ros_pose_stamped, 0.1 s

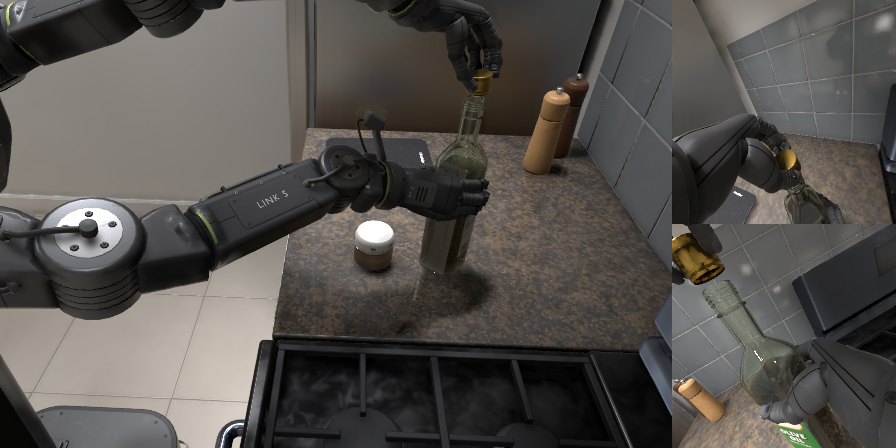R 777 108 162, 53 77 -34, 83 -56 2, 55, tips 15 7 105, 19 74 105, 4 75 105, -10 75 102, -22 74 92. L 776 103 319, 42 -22 -88, -70 -69 -16, 27, tips 13 -20 105, 18 -59 105, 4 -60 105, -10 -53 102, -24 -55 92. Camera 612 -521 570, -1 78 -62, 100 4 2
right_pose: {position: {x: 0.7769, y: 0.1081, z: 0.1624}, orientation: {x: -0.723, y: -0.386, z: -0.510, w: 0.262}}
right_gripper: {position: 0.0548}
right_thumb: {thumb_x: 0.0151, thumb_y: 0.0071, thumb_z: 0.1047}
right_index: {index_x: 0.0186, index_y: 0.0743, index_z: 0.1054}
right_middle: {middle_x: 0.0037, middle_y: 0.0746, middle_z: 0.1052}
right_ring: {ring_x: -0.0102, ring_y: 0.0746, ring_z: 0.1024}
right_little: {little_x: -0.0224, little_y: 0.0741, little_z: 0.0920}
left_pose: {position: {x: 0.7760, y: 0.1027, z: 0.3192}, orientation: {x: 0.887, y: -0.392, z: 0.242, w: 0.017}}
left_gripper: {position: 0.0269}
left_thumb: {thumb_x: 0.0127, thumb_y: -0.0201, thumb_z: 0.1049}
left_index: {index_x: 0.0178, index_y: -0.0592, index_z: 0.1050}
left_middle: {middle_x: 0.0036, middle_y: -0.0600, middle_z: 0.1053}
left_ring: {ring_x: -0.0102, ring_y: -0.0530, ring_z: 0.1024}
left_little: {little_x: -0.0236, little_y: -0.0548, little_z: 0.0919}

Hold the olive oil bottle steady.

right_pose: {position: {x: 0.7777, y: 0.1083, z: 0.1576}, orientation: {x: -0.725, y: -0.382, z: -0.507, w: 0.266}}
right_gripper: {position: 0.0398}
right_thumb: {thumb_x: 0.0151, thumb_y: 0.0531, thumb_z: 0.0887}
right_index: {index_x: 0.0173, index_y: 0.0463, index_z: 0.1005}
right_middle: {middle_x: 0.0033, middle_y: 0.0588, middle_z: 0.1023}
right_ring: {ring_x: -0.0105, ring_y: 0.0679, ring_z: 0.1024}
right_little: {little_x: -0.0224, little_y: 0.0721, little_z: 0.0930}
left_pose: {position: {x: 0.7770, y: 0.1027, z: 0.3069}, orientation: {x: 0.883, y: -0.413, z: 0.221, w: 0.025}}
left_gripper: {position: 0.0121}
left_thumb: {thumb_x: 0.0130, thumb_y: -0.0262, thumb_z: 0.1039}
left_index: {index_x: 0.0176, index_y: -0.0569, index_z: 0.1052}
left_middle: {middle_x: 0.0030, middle_y: -0.0564, middle_z: 0.1046}
left_ring: {ring_x: -0.0103, ring_y: -0.0534, ring_z: 0.1025}
left_little: {little_x: -0.0235, little_y: -0.0552, little_z: 0.0919}
